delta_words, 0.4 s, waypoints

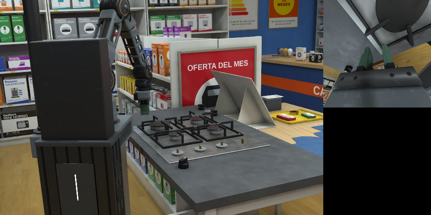R -97 392 1658, 0 100 -1, -3 -1 -100, 27. Base. Camera 470, -1 22 98, 100 5 0

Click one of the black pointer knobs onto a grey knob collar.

R left 90 down 3 away 124 ccw 12 B500500500
